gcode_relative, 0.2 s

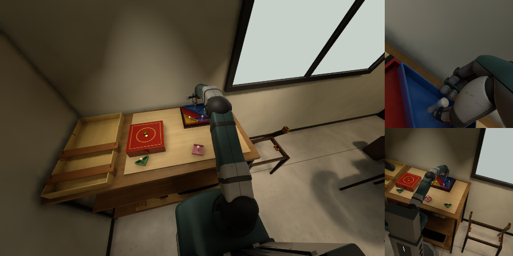R 822 -47 77, 3 1 -100, 100 -10 3, 23, tips 15 28 125, 24 66 125, 7 66 125. Base. Camera 16 156 731, 64 -14 -75, -22 -98 0

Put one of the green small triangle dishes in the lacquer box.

G91 G1 X-0.2 Y-1.0 Z11.3 A0.0 B0.0 C0.0 S22.9
